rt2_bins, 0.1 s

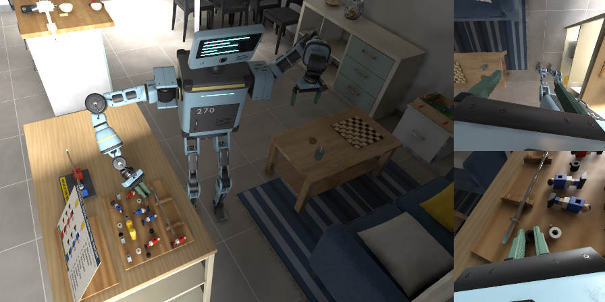R 352 -412 27, 52 51 -69, 70 -71 0, 19. L 334 367 513, 0 0 -100, 0 -100 0, 110. Base. Camera 1423 -359 1403, -67 23 -71, 25 97 8

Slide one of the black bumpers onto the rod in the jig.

0 128 128 132 128 128 127 254 128 128 128 128 128 128 0 128 128 128
